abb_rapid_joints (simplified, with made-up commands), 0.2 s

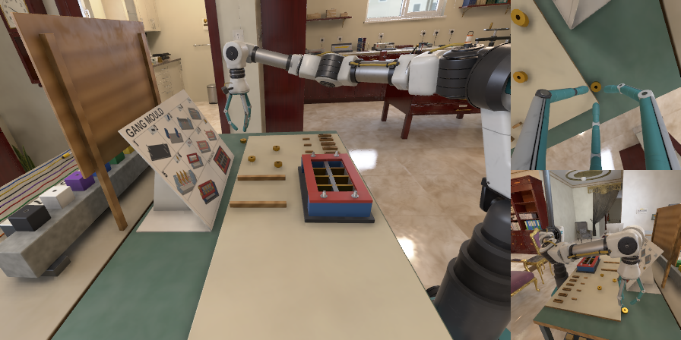R joints 88 62 -55 42 -114 104 -132, 598 -643 70, 0 0 -100, 32 -95 0, 36, tips 0 -24 199, 21 13 199, -21 12 200. Torso joints 257. Base. Camera 641 392 417, -7 -88 -47, -99 12 -6
MoveAbsJ [88.0,61.8,-54.7,42.4,-114.0,104.4,-132.4], v10, fine, tool0;
g_MoveTo 35.6;
Set_thumb [0.0,-23.8,199.4];
Set_index [21.4,12.5,199.3];
Set_middle [-20.7,12.1,199.9];
Set_torso [256.6];
Set_base [0.0,0.0,0.0];

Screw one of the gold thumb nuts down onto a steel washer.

MoveAbsJ [87.7,61.8,-54.8,42.3,-113.9,104.2,-133.0], v20, fine, tool0;
g_MoveTo 36.2;
Set_thumb [0.0,-24.0,199.4];
Set_index [21.6,12.8,199.1];
Set_middle [-20.6,12.0,199.9];
Set_base [0.0,-0.1,0.0];
